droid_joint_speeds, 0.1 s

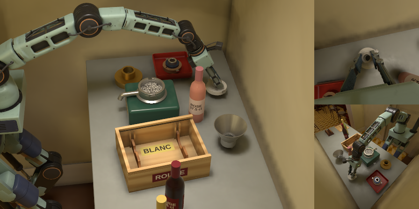R joints -7 62 -3 48 3 40 0, 839 74 68, 49 4 -87, 7 -100 0, 32. Torso joints 333. Base. Camera 407 -1457 1373, 9 73 -67, 99 -12 1

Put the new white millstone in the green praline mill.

[-0.22, -0.58, -0.15, 0.69, -0.04, -0.03, 0.30, 1.00, 0.000, 0.000, 0.000, 0.00]
